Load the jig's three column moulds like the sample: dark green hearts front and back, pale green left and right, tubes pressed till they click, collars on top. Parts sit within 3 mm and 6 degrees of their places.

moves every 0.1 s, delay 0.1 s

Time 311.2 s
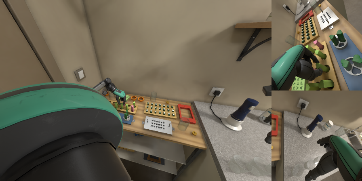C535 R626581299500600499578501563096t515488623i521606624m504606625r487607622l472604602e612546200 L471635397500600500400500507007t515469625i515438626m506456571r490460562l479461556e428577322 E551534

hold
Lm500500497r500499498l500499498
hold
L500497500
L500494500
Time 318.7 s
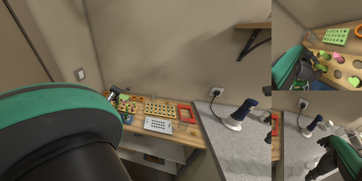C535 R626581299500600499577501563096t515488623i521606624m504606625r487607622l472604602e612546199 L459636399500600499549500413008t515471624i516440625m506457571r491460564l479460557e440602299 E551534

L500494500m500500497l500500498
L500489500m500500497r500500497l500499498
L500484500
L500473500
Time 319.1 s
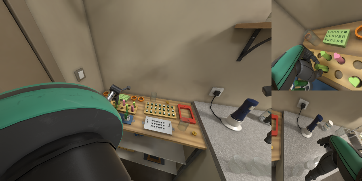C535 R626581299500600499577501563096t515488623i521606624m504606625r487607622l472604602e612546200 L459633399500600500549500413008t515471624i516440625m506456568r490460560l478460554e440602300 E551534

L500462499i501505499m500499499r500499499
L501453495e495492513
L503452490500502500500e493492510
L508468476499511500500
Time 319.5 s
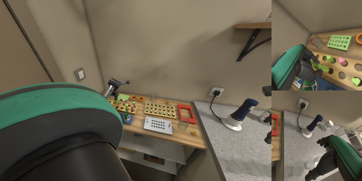C535 R626581299500600499578501563096t515488623i521606624m504606625r487607622l472604602e612546199 L459616398500600500549500413008t515471624i516439626m506456566r490459559l478459554e438599304 E551534

L512486463499520500500
L514498451500527500500
L514504449500530500500
L510521461500531500500
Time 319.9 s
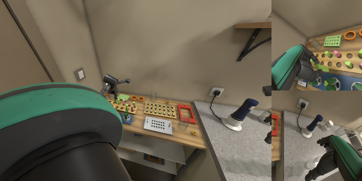C535 R626581299500600499577501563096t515488623i521606624m504606625r487607622l472604602e612546199 L464610382500600500521500402008t515471624i516440626m506456566r490459559l478459554e432601289 E551534

L505537478499530499500
L500539491499524499500t502495498
L498531498500517499500
L499518501500509499500
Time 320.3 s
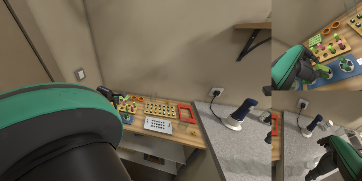C535 R626581299500600499577501563096t515488623i521606624m504606625r487607622l472604602e612546200 L466623374500600500484500401008t515471624i516439626m506456566r490459559l478459554e428600276 E551534

L499507500
hold
hold
L500503500503497506500
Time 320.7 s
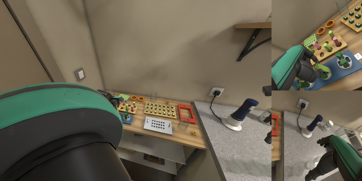C535 R626581299500600499577501563096t515488623i521606624m504606625r487607622l472604602e612546200 L466626374500600500479500402008t516471624i516439626m506456566r490459559l478459554e427600276 E551534

L499507501505495510500
L499507501504496508500
L500505500
L500505500
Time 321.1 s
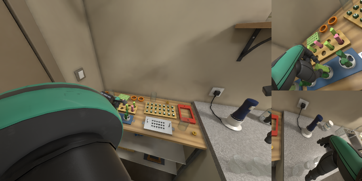C535 R626581299500600499578501563096t515488623i521606624m504606625r487607622l472604602e612546199 L465629375490599504483503401008t516471624i516439626m506456566r490459559l478459554e428601275 E551534

L500506500
L500508500e498498498
L500510500
L500510500
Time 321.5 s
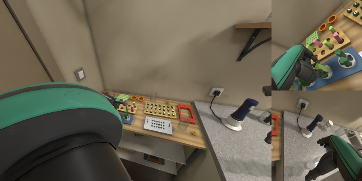C535 R626581299500600499577501563096t515488623i521606624m504606625r487607622l472604602e612546200 L465632375490599504483503401008t516471624i516439626m506456566r490459559l478459554e428601274 E551534

L500509499
L500505500
hold
hold
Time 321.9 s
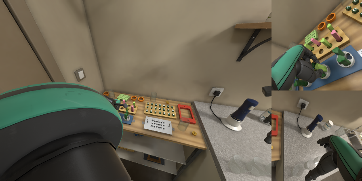C535 R626581299500600499577501563096t515488623i521606624m504606625r487607622l472604602e612546200 L465635375490599504483503401008t516471623i516440626m506456566r490459559l478459554e428601273 E551534

hold
Lt500498500i500503499
L499499500t500500501i500501500
Lt500501500i500499500
L500499500t500501499i500498500
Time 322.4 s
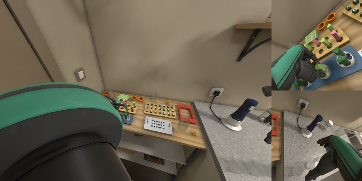C535 R626581299500600499578501563096t515488623i521606624m504606625r487607622l472604602e612546200 L465635375490599504483503401010t516472624i516439626m506456566r490459559l478459554e428601273 E551534

Lt500502499i500497500
L500497500t500503500i499497500
L500490500t500509501i500489500m500500502r500500502l500500502
L500484501i500489500m500499503r500501504l501502503
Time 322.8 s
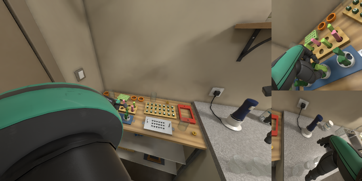C535 R626581299500600499578501563096t515488623i521606624m504606625r487607622l472604602e612546199 L465634375490599504483503401014t516475624i516436626m506455566r490459559l478459554e428601274 E551534

L500482506500496500500t500505501i500492500m500499504r500501504
L499485514500491499500t499501500m500501505r500500504l500501503
L498491524499480498500r500500502l500500502
L497497532499469498500m500501503r500500502
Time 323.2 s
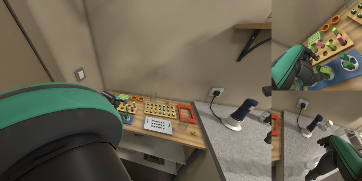C534 R626581299500600499578501563096t515488623i521606624m504606625r487607622l472604602e612546200 L465627379491600503492503400025t515481624i516426626m506456572r490460564l479461558e432603281 E551534

L497499536500463498500i499500500l500500501
L496500538500461498500l500500501e535505544
L496500538501460497500e536500546
L496499537502460497500e538495546
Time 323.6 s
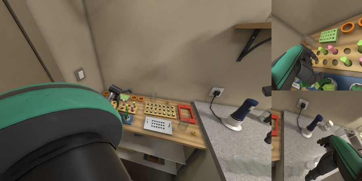C535 R626581299500600499578501563096t515488623i521606624m504606625r487607622l472604602e612546199 L463627393494600498544501410025t515480624i515426626m507456574r490460566l479461559e446605299 E551534

L496500537502460498500e539489546
L497502535502461498500
L498508528502465499500
L499514518502471499500
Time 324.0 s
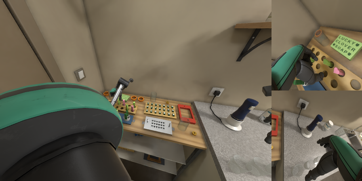C535 R626581299500600499578501563096t515488623i521606624m504606625r487607622l472604602e612546199 L462627408500600499585500447025t515480624i515426626m507456574r490460566l479461559e462599316 E551534

L499511508501483500500
L499504502501494500500
hold
hold
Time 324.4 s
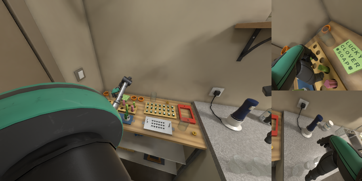C535 R626581299500600499578501563096t515488623i521606624m504606625r487607622l472604602e612546199 L461631411500600500594500466025t515480624i515426626m507456574r490460566l479461559e466597319 E551534

L501506500500499500500t500497500i500505499
L501512500500498500500t500495500i500507499
L501512500i500506500
L500508500t500496500i500504500
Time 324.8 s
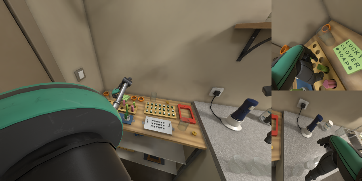C535 R626581299500600499578501563096t515488623i521606624m504606625r487607622l472604602e612546199 L462634411500600500595500468019t515477624i515431625m507456574r490460566l479461559e466597319 E551534

Lt500496500i500504500
Li500505500
Lt500496500i500505500
Lt500496500i500505500
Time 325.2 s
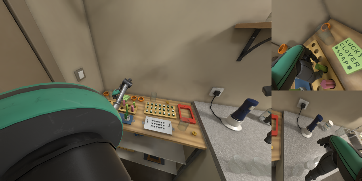C535 R626581299500600499577501563096t515488623i521606624m504606625r487607622l472604602e612546200 L462636411500600500595500468012t515473624i515436625m507456574r490460566l479461559e466597319 E551534

Lt500496500i501505500
Lt500500499i500501500
Lt501496499i501505498m500500499r500500499l500500499
Lt501495499m500500497r500500497l501500497
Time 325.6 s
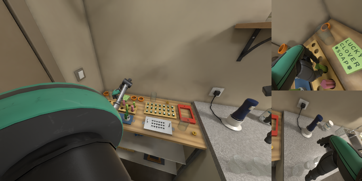C535 R626581299500600499577501563096t515488623i521606624m504606625r487607622l472604602e612546200 L462636411500600500595500468009t515471624i515438626m507456574r490460566l479461559e466597319 E551534

Lt501494499i501505499
Lt500494499m500500497r500500497l501499497
Lm500500497r500500497
L500497500m500500497l500499498
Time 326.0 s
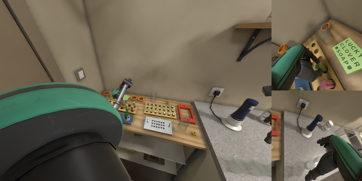C535 R626581299500600499577501563096t515488623i521606624m504606625r487607622l472604602e612546200 L462636411500600500595500468008t515470624i516439626m507456570r491460562l479461556e466597319 E551534

L500494500m500500497r499499498
L500490500
L500484500
L500472499
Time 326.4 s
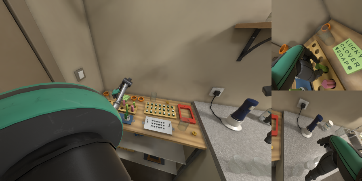C535 R626581299500600499578501563096t515488623i521606624m504606625r487607622l472604602e612546199 L462633411500600500595500468008t515470624i516439626m507456567r490459560l479460554e466597320 E551534

L500462499500502500500
L501456498500512500500
L504457494499524500500e480501496
L513469478499532500500
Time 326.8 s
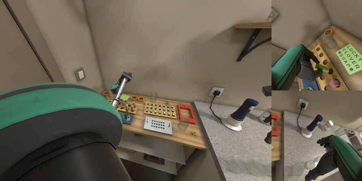C535 R626581299500600499578501563096t515488623i521606624m504606625r487607622l472604602e612546199 L462617410500600500590500457008t515470624i516439626m507456567r490459560l479460554e462596320 E551534

L524482461500536500500
L531494451500538500500
L533498448500538500500
L533500448499538500500e477514458
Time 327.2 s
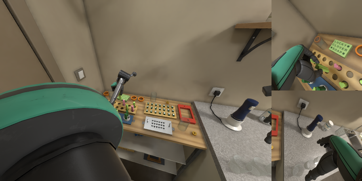C535 R626581299500600499577501563096t515488623i521606624m504606625r487607622l472604602e612546200 L472610395499600501557501418008t515470624i516439626m507456567r490459560l479460554e453605304 E551534

L533501449499539499500
L533505449499539499500
L530510453499537499500
L519521468499530499500
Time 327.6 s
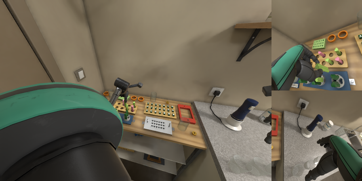C535 R626581299500600499577501563096t515488623i521606624m504606625r487607622l472604602e612546199 L486611374499600501506501400008t515470624i516439626m507456567r490459560l479460554e444607288 E551534

L508532486499522499500
L501536497499512499500
L498531500500505499500
L499518500
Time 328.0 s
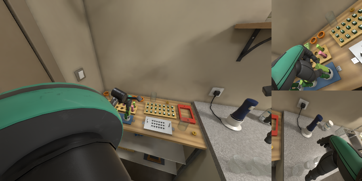C535 R626581299500600499577501563096t515488623i521606624m504606625r487607622l472604602e612546200 L489623368500600500478500402008t515470624i516439626m507456567r490459560l479460554e440607278 E551534

hold
L500500500
hold
Lt501495499i500506498m500500499r500499499l500500499
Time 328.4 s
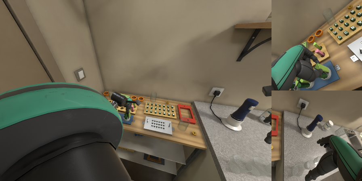C535 R626581299500600499577501563096t515488623i521606624m504606625r487607622l472604602e612546200 L489626368500600500478500402008t515470624i516439626m507456567r490459560l479460554e439607277 E551534

hold
L499501500500499502500
L498504501502497505500
L498505501503497505500
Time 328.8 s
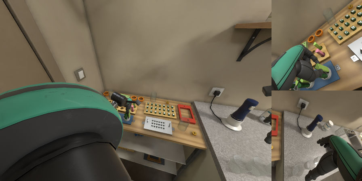C535 R626581299500600499578501563096t515488623i521606624m504606625r487607622l472604602e612546199 L489627369498600501479500402008t516471624i515439625m507456566r490458559l478460553e440607277 E551534

L499505501
L500505500500500501500
L500506500
L500507500
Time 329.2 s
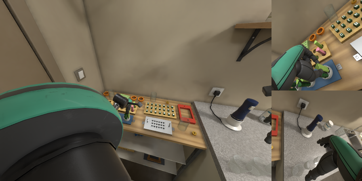C535 R626581299500600499578501563096t515488623i521606624m504606625r487607622l472604602e612546200 L488629369494600503481501402008t516471624i515439625m507456566r490458559l478460553e440607277 E551534

L500509500
L500510500
L500510500
L500507500
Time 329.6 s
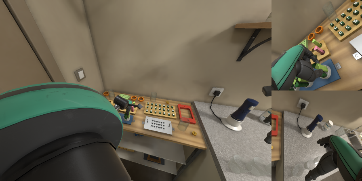C535 R626581299500600499577501563096t515488623i521606624m504606625r487607622l472604602e612546200 L488633369494600503481501402008t516471624i515439625m507456566r490458559l478460553e440607275 E551534

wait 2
Lt501496499i501504499
L500499500t500499500i500501500
Lt500501500i500499500
L500499500t500501500i500499500
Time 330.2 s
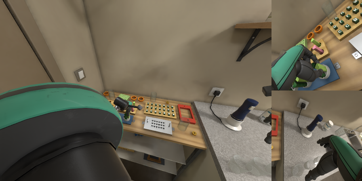C535 R626581299500600499577501563096t515488623i521606624m504606625r487607622l472604602e612546200 L488634369494600502481501402010t516472625i515438626m507456566r490458559l478460553e440607275 E551534

L500499500t500502500i500498500
L500497500t500502500i500498500
L500490500t500505500i499493500m500500501r500500501l500500501
L500483501t500509500i500489500m500500502r500500502l500501503
L502482509500504500500t500506500i500491500r500500503l500501504
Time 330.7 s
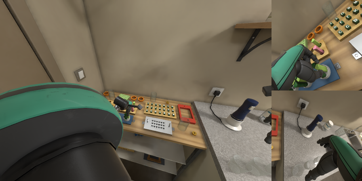C535 R626581299500600499578501563096t515488623i521606624m504606625r487607622l472604602e612546200 L488632369494600503481501402016t515476625i515433626m507456567r490458559l478460554e440607277 E551534

L506485520500509499500m500500502r500499503l501501504
L511492537499520499500m499500506r500500502
L515498550498529498500r500500502
L515501557498533498500m500500504l500500501
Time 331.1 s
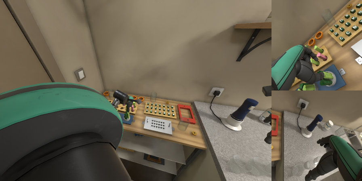C534 R626581299500600499578501563096t515488623i521606624m504606625r487607622l472604602e612546200 L491627380496600502462501408024t515480625i515426626m506456572r490458563l479461558e439604293 E551534

L514502555498532497500r500500502l500500501
L511508541499527498500r500501501
L507514524499520498500r500501501
L503512509500511499500r500501501
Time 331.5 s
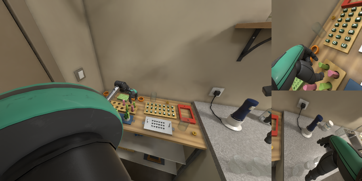C535 R626581299500600499577501563096t515488623i521606624m504606625r487607622l472604602e612546199 L497629399499600500427499431024t515480625i515426626m506456574r490459565l479461559e441596311 E551534

hold
hold
hold
L500507500t500497500i500504500
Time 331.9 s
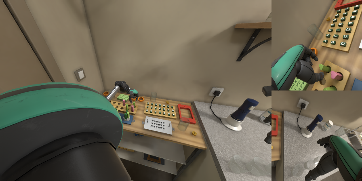C535 R626581299500600499578501563096t515488623i521606624m504606625r487607622l472604602e612546200 L497631401500600500423500436024t515480625i515426626m506456574r490459566l479461559e441596312 E551534

L501513500t500494500i500506500
L501512500499500500500i500506500
L501507500t500495500i500506500
Lt500495500i500506500
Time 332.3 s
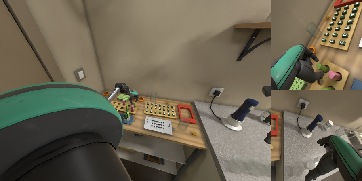C535 R626581299500600499578501563096t515488623i521606624m504606625r487607622l472604602e612546199 L497635401500600499423499436016t516475625i516432626m507456574r490459566l479461559e442596312 E551534

Lt500495500i500506500
Lt499495500i500506500
Lt499495500i500506500
Lt500498499i500504499
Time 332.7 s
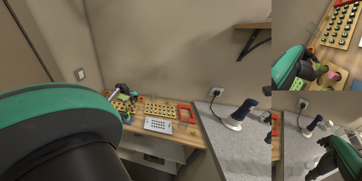C535 R626581299500600499577501563096t515488623i521606624m504606625r487607622l472604602e612546200 L498636401500600499423499436008t515470625i515438626m507456574r490459566l479461559e442596312 E551534

Lt501494498i501507497m500500498r500500498l500499498
Lm500500497r500500497l501500497
Lt501491498i501507498m500500497r500500497l501500497
Lm500500497r500500497l501500498
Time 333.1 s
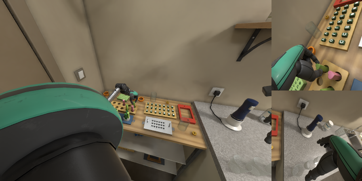C535 R626581299500600499577501563096t515488623i521606624m504606625r487607622l472604602e612546199 L498636401500600499423499436008t515470624i516440625m507456572r490459563l479461557e442596312 E551534

hold
Lt501494499i501506499m500500498l500500499
Lt500498500i500502500m500500501r500500501
Lt500501500i500500499l500500501
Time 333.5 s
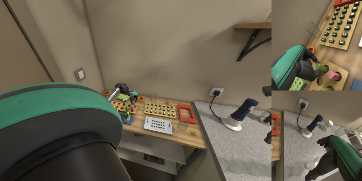C535 R626581299500600499577501563096t515488623i521606624m504606625r487607622l472604602e612546200 L498636401500600499423499436008t515470625i515439626m507456569r490460561l479461555e442596312 E551534

Lt500501500i500499500
Lt500502500i500498500
Lt500502500i499497500
Lt500505500i499493500m500500501r500500501
